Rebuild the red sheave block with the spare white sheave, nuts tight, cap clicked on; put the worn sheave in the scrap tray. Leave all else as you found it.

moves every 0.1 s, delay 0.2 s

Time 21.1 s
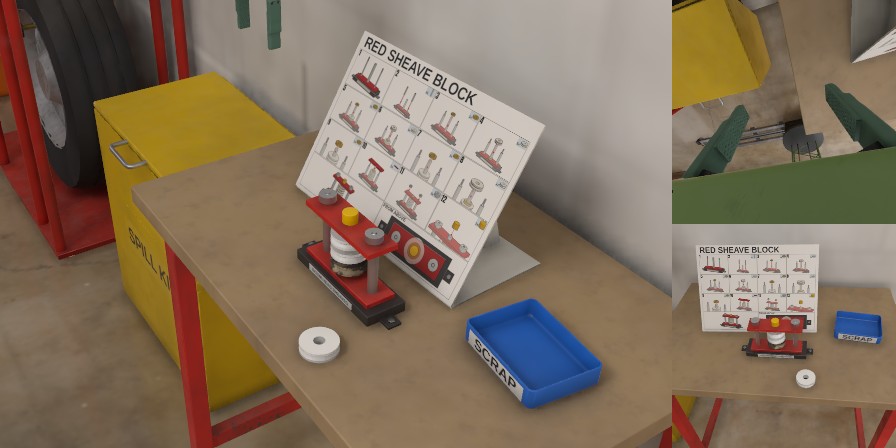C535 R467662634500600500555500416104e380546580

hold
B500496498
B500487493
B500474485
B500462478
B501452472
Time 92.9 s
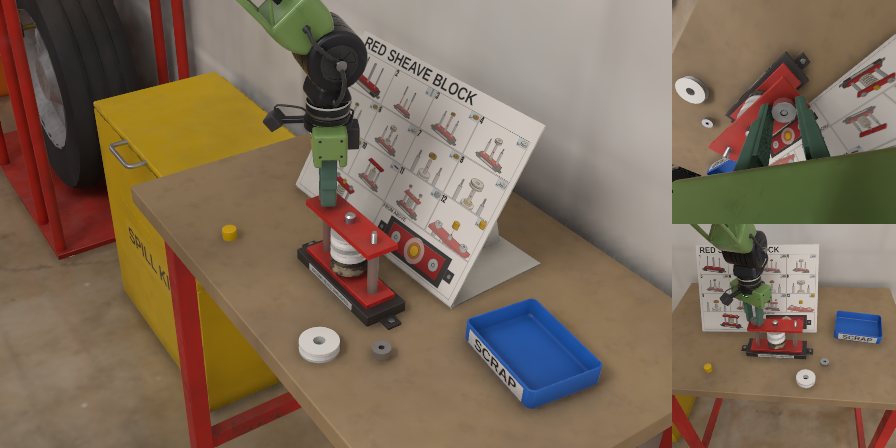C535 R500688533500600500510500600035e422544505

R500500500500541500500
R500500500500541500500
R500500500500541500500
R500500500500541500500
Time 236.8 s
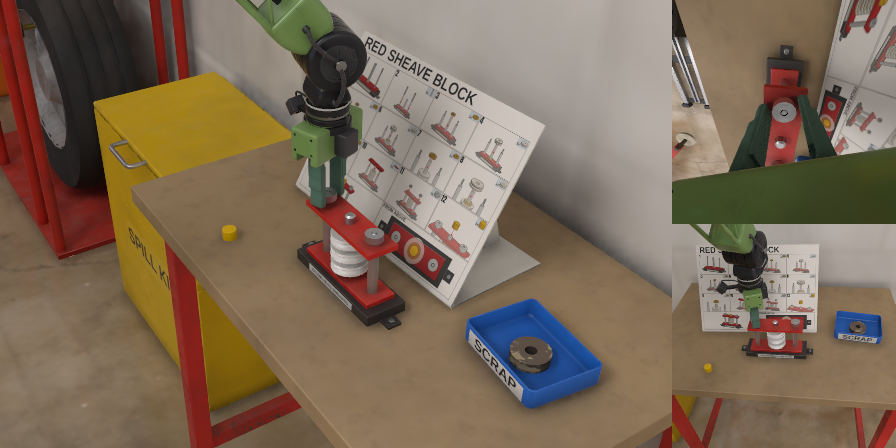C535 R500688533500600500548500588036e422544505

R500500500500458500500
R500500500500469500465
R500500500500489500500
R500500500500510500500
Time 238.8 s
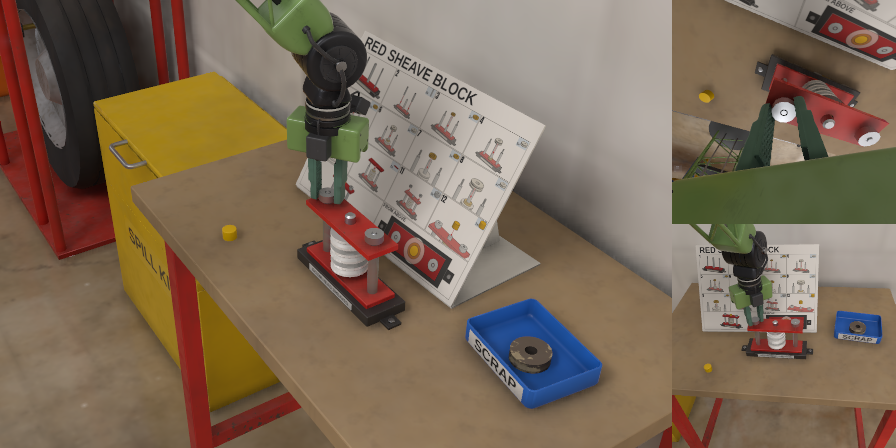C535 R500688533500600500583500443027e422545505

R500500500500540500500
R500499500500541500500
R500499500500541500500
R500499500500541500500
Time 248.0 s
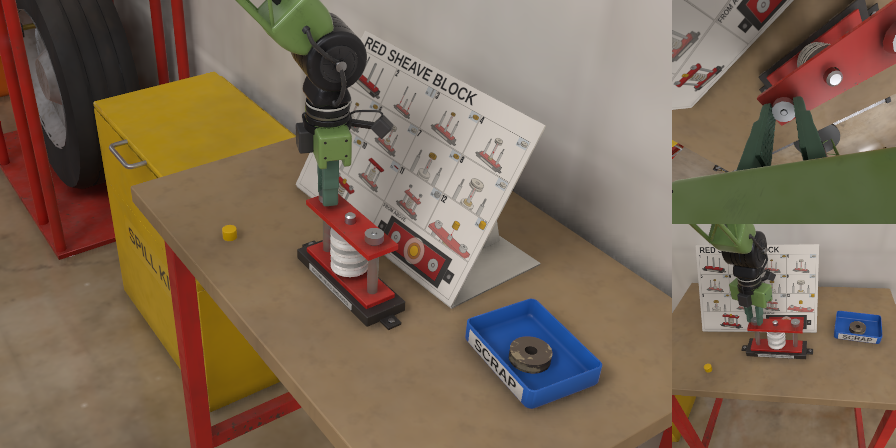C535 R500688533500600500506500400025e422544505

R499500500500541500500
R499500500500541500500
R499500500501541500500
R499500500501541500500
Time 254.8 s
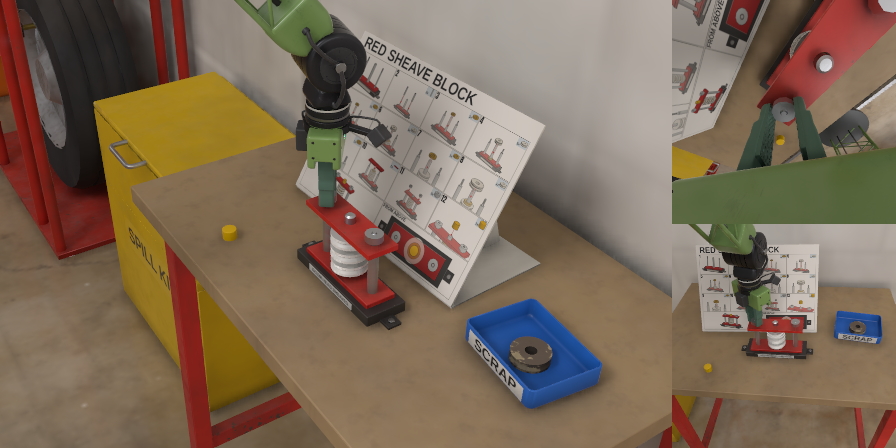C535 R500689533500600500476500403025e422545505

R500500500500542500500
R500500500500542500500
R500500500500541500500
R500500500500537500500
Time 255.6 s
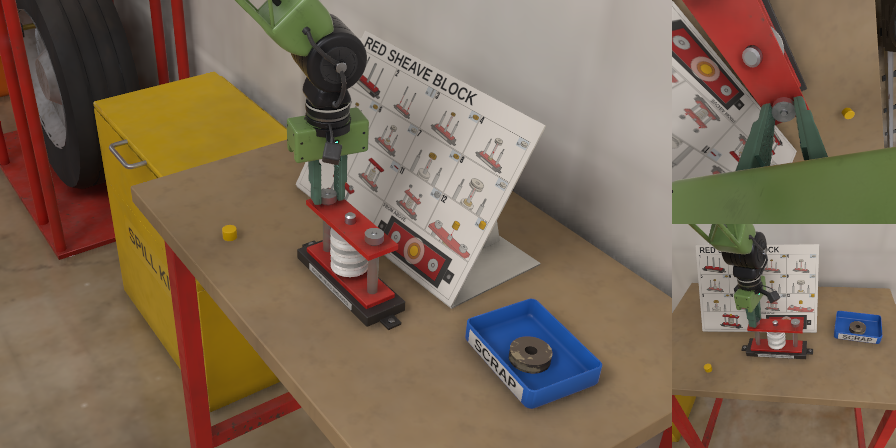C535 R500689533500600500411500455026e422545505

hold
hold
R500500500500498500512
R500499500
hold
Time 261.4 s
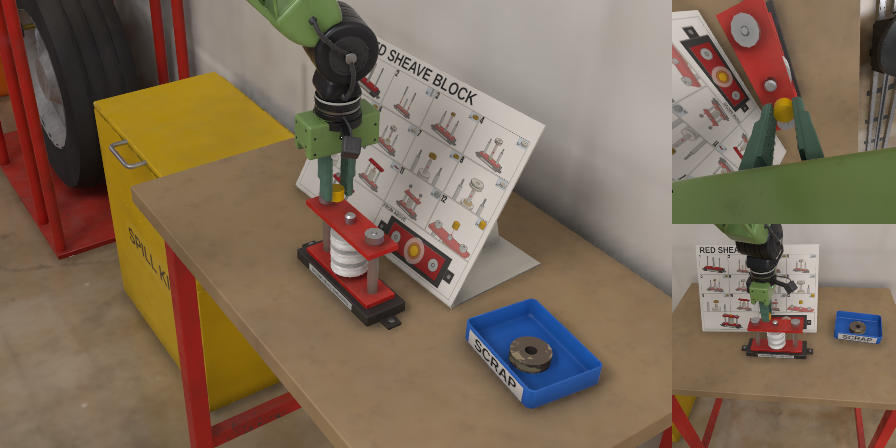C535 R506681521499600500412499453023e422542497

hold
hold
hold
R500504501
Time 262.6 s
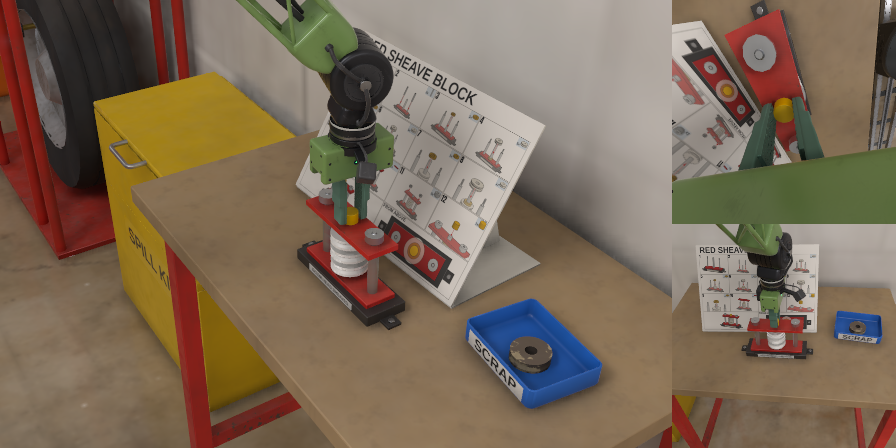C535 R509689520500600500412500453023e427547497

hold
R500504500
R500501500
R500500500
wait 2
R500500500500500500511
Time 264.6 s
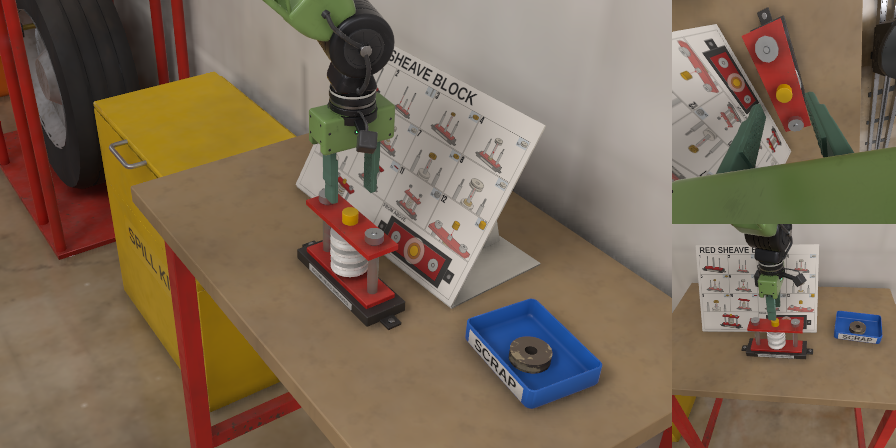C535 R508670520500600500412500453074e419538495

R500496500
hold
hold
hold
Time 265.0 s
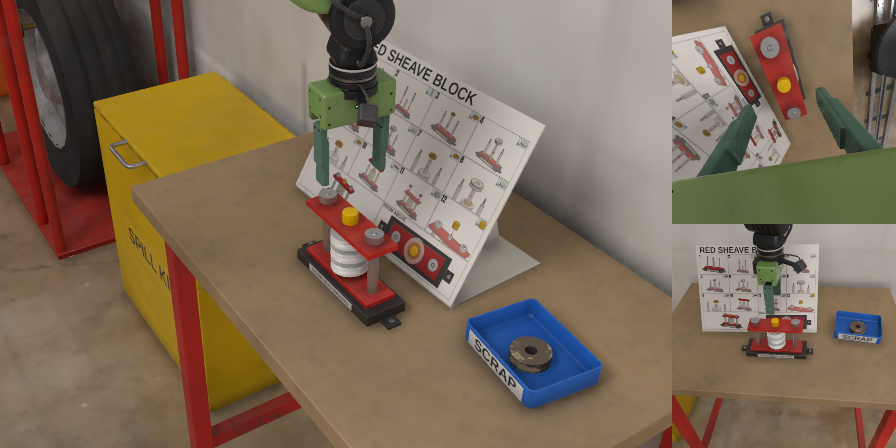C535 R509667520500600500412500453080e418537494

hold
hold
hold
hold
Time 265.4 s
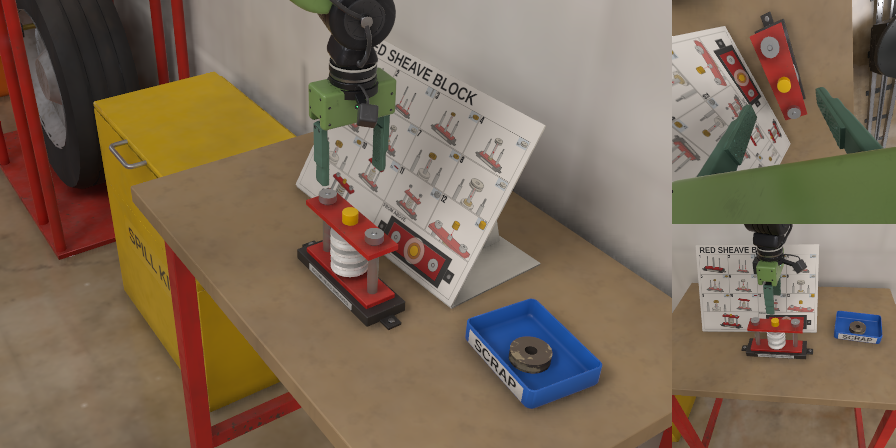C535 R509667520500600500412500453080e418537495

hold
hold
hold
hold
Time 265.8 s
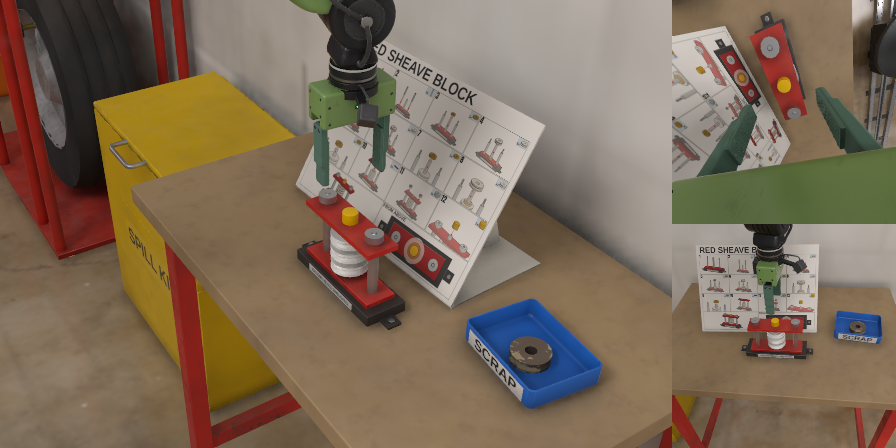C535 R509667520500600500412500453080e418537495

done
